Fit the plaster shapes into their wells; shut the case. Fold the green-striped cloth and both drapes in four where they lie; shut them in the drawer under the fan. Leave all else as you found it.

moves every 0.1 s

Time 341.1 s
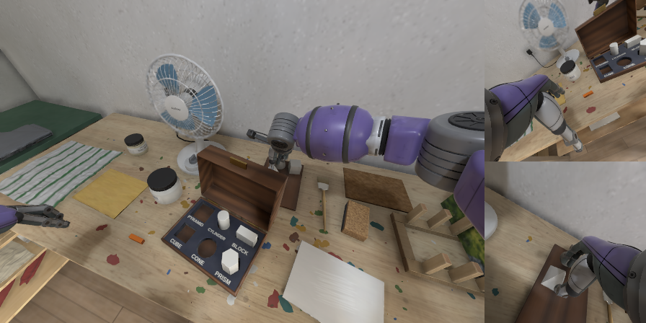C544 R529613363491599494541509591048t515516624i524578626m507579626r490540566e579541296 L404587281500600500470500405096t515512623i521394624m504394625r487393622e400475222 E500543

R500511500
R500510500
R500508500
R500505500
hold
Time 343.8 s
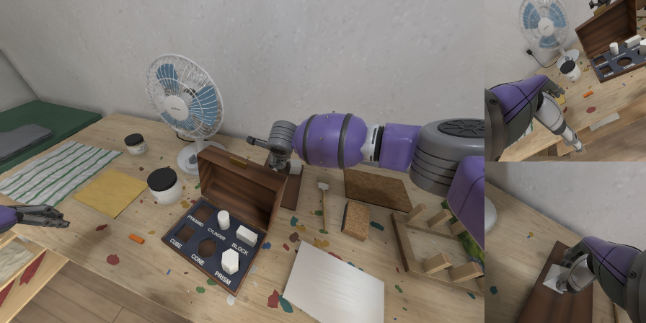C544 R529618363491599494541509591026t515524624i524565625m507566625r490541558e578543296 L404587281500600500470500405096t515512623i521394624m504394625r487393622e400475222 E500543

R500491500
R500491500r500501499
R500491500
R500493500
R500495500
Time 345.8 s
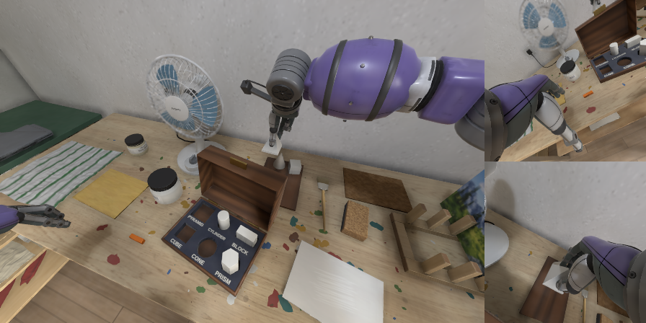C544 R525578358491599494541509591026t515525624i524565625m507566625r490543556e582524295 L404587281500600500470500405096t515512623i521394624m504394625r487393622e399475222 E500543

R493465491
R492466490
R491471488
R486478483499501499500
R482485479499502499500
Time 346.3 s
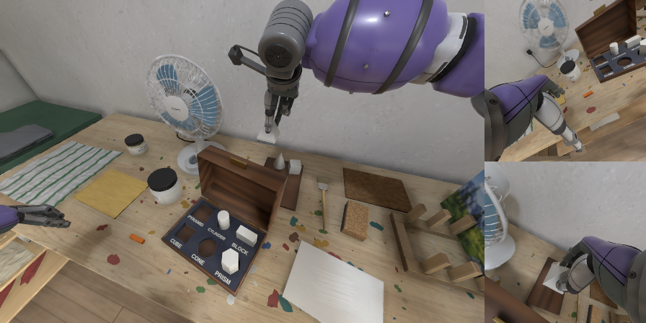C544 R520563350491599494542509590026t515525624i524565625m507566625r490543556e581515294 L404587281500600500470500405096t515512623i521394624m504394625r487393622e399475222 E500543

R478492475500502500500
R477496474500503500500
R476498473500503500500
R475498472500503500500e483492504
R475499471500503500500e481492504
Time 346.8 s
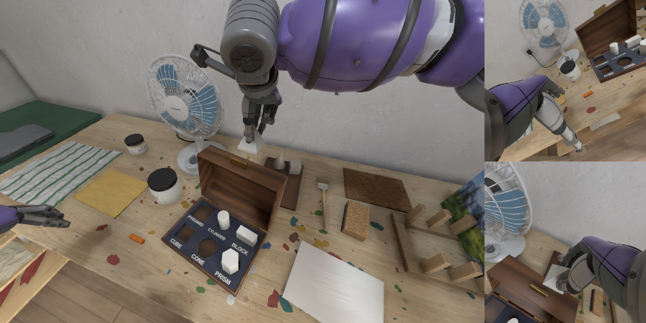C544 R507561336491599495547509588026t515525624i524565625m507566625r490543556e574511295 L404587281500600500470500405096t515512623i521394624m504394625r487393622e399475222 E500543

R476499472499503500500e480493504
R475497472499502500500
R475498472499502500500e476486501
R475498472500503500500e473482499
R476501474500503500500e473488500
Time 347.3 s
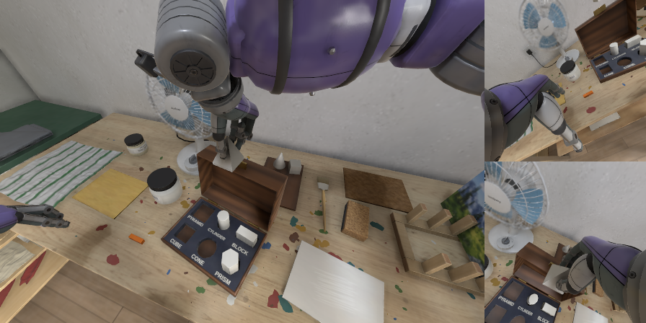C543 R494560321490599496551509586026t515525624i524565625m507566625r490543556e562505296 L404587281500600500470500405096t515512623i521394624m504394625r487393622e400475222 E500543

R477507480500502500500e476497502
R478513487500501500500
R479521495
R480528500
R480531503
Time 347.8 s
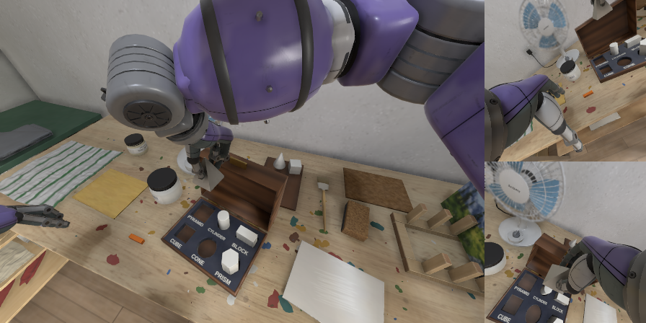C544 R482570317491599495552509585026t515525624i524565625m507566625r490543556e549508298 L404587281500600500470500405096t515512623i521394624m504394625r487393622e400475222 E500543

R481531503
R481531503e479523504
R481532503e481533505
R485533505e486541505
R489534507e491545504
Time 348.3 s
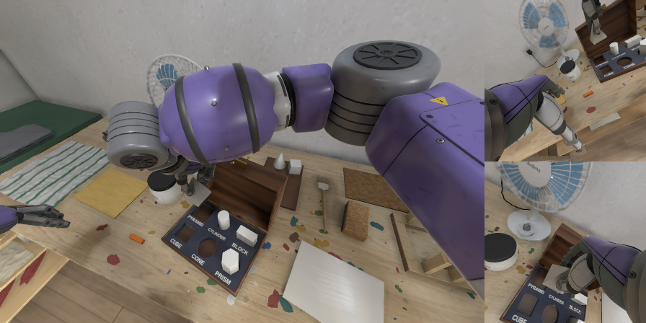C544 R473587319491599495552509585026t515525624i524565625m507566625r490543556e539523301 L404587281500600500470500405096t515512623i521394624m504394625r487393622e400475222 E500543

R494534509e495544501
R497534509e499543499
R499535509e500542497
R500536509e500537496
R500532508e500530495
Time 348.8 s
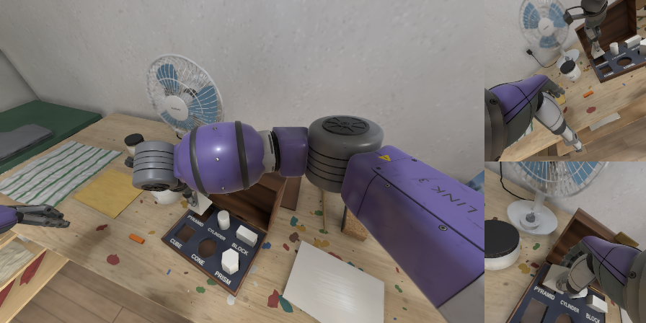C544 R472606324491599495552509585026t515525624i524565625m507566625r490543556e538545300 L404587281500600500470500405096t515512623i521394624m504394625r487393622e400475222 E500543

R500527505e500526494
R500520503e500518495
R500515501
R500508500
hold
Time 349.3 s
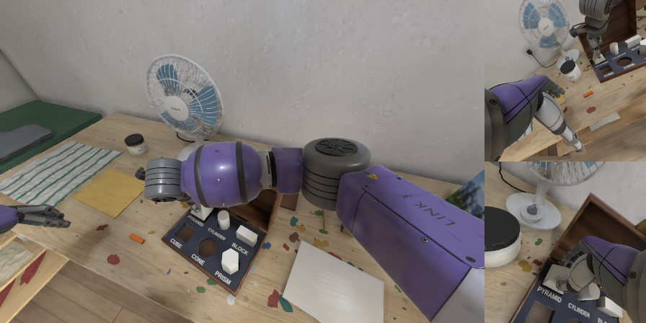C544 R472614325490599496552509585026t515525624i524565625m507566625r490543556e538553298 L404587281500600500470500405096t515512623i521394624m504394625r487393622e399475222 E500543

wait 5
Ri499495499r500501500
hold
R501501500500501500500
R501503501500502500500
R501504501
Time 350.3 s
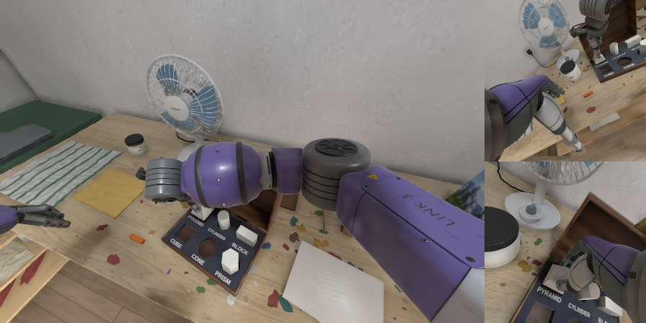C544 R472615325490599496553509584026t515525624i523566625m507566625r490544556e538554298 L404587281500600500470500405096t515512623i521394624m504394625r487393622e399475222 E500543

R500504500
R500504500
R500504500
R500504500
R500504500
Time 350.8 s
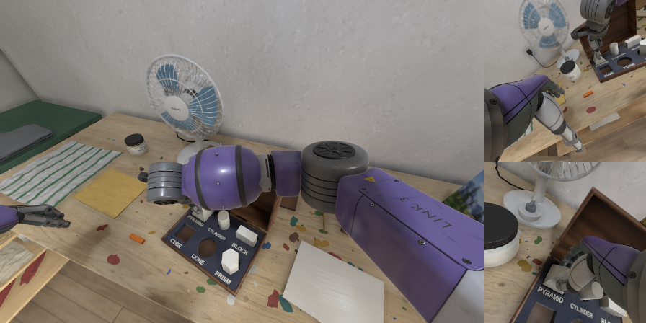C544 R472617325490599496554509584026t515525624i523566625m507566625r490544556e537555298 L404587281500600500470500405096t515512623i521394624m504394625r487393622e399475222 E500543

R500504500
R500503500
R500503500
R500504500e500508498
R500504500e500511497
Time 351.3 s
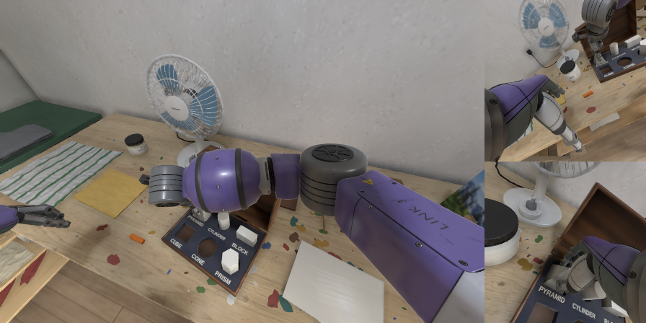C543 R472619325490599496554509584026t515525624i523566625m507566625r490544556e537556297 L404587281500600500470500405096t515512623i521394624m504394625r487393622e399475222 E500543

R500504499e500510497
R500500500e500497501
hold
hold
hold
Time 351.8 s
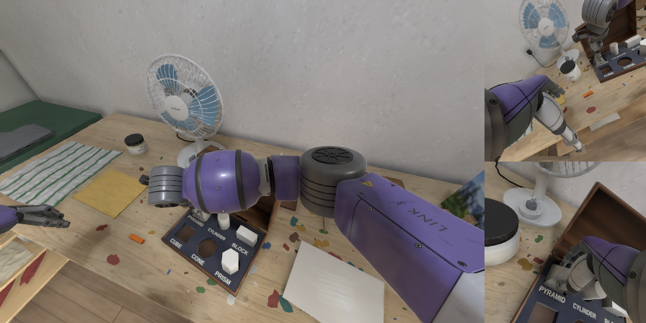C543 R472619325490599496554509584026t515525624i523565625m507566625r490544556e537557297 L404587281500600500470500405096t515512623i521394624m504394625r487393622e399475222 E500543

hold
R500500500
Rt501508498i500497499m500497499
Rt500501500i500499500m500499500
Rt500499500i500501500m500501500
Rt500498500i500502500m500502500
Rt500498500i500503500m500503500
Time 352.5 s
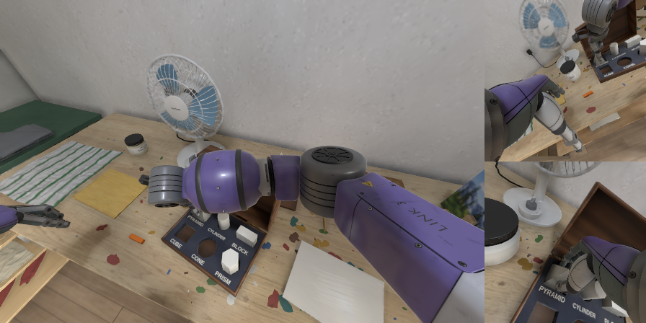C544 R472619325490599496554509584030t515523625i524567625m507568625r490544556e537557297 L404587281500600500470500405096t515512623i521394624m504394625r487393622e399475222 E500543

Rt500498500i500503500m500503500
Rt500497500i500505500m500505500r500498503
Rt500499500r500499505
Rr500499505
Rr500499506
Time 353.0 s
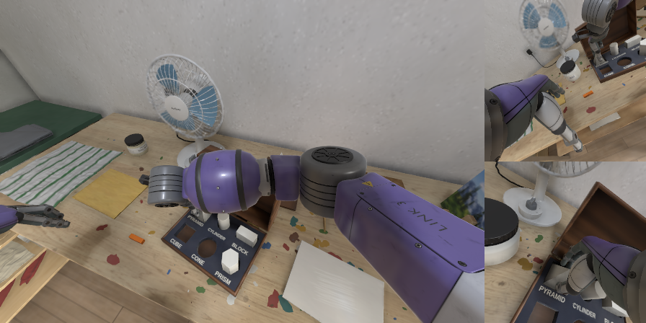C544 R472619325490599496554509584037t515521625i524572625m507573625r490542561e537557297 L404587281500600500470500405096t515512623i521394624m504394625r487393622e400475222 E500543

hold
Rr500498504
Rr500499502
hold
hold
R500490499
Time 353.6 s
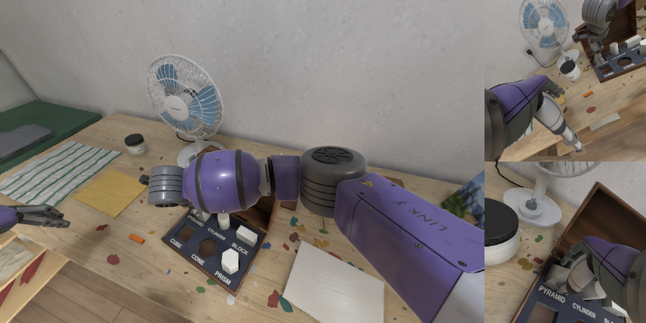C544 R472619325490599496554509584037t515521625i524573625m507573625r490540566e537557297 L404587281500600500470500405096t515512623i521394624m504394625r487393622e399475222 E500543

R500478498
R501467496
R501460494
R502456491e503474506
R503457489e503467506
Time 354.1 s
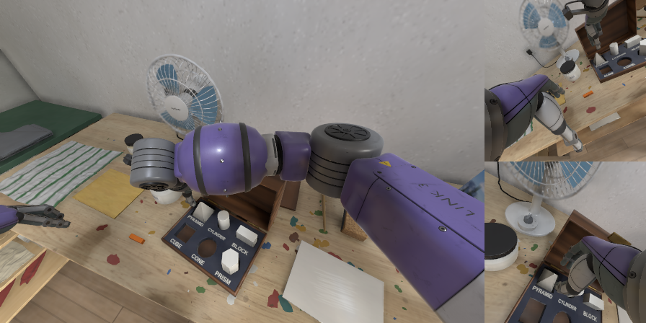C544 R473599322490599496554509584037t515521625i524573625m507573625r490540566e539548300 L404587281500600500470500405096t515512623i521394624m504394625r487393622e399475222 E500543

R505457488e504461506
R509460489t500498500i500503500m500502500e507458505
R516461491500497499500e514454503
R522464493500495498500i500502500e522453500
R526465494500494497500t500497500i500503500m500503500e525448495
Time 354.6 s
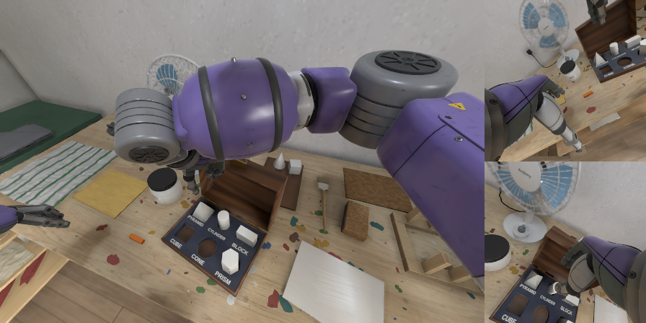C544 R481579317492600496550507586041t515519625i524575626m507575625r490540566e545525302 L404587281500600500470500405096t515512623i521394624m504394625r487393622e400475222 E500543

R529466495500494497500i500502500m500502500e528447491
R531469499500494498500t500496500i500504500m500504500e533460490
R531477504500494498500e533477491
R532484514501494498500e536489492
R534493521501494499500
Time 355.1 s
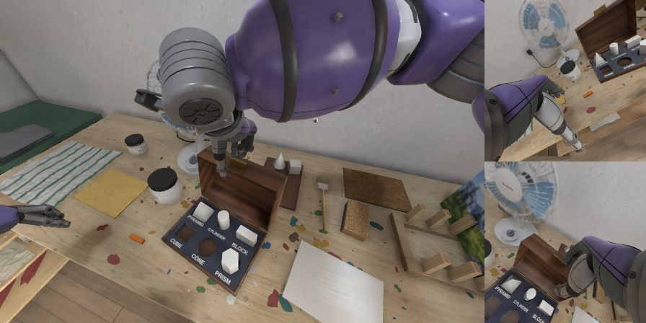C543 R497567320496600497540504592049t515515625i524579626m507579625r490540566e562508297 L404587281500600500470500405096t515512623i521394624m504394625r487393622e399476222 E500543

R535499526501494499500
R535501528501493499500
R535501529501493499500
R535501528501494499500
R535501529501494499500
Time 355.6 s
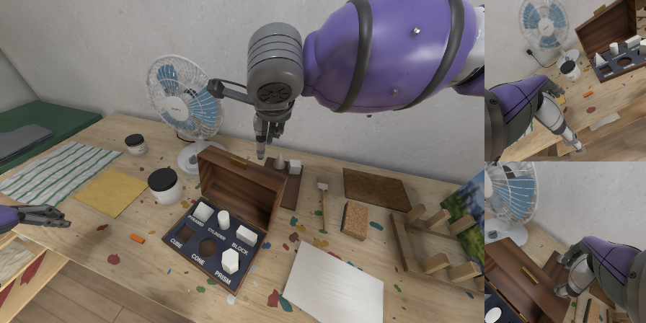C544 R516567335498600498529502596050t515515625i524579625m507579625r490540566e582511292 L404587281500600500470500405096t515512623i521394624m504394625r487393622e399476222 E500543

R534501528501494499500
R535502529501494499500
R534504528501494499500
R531510528501495499500
R529516528501496499500
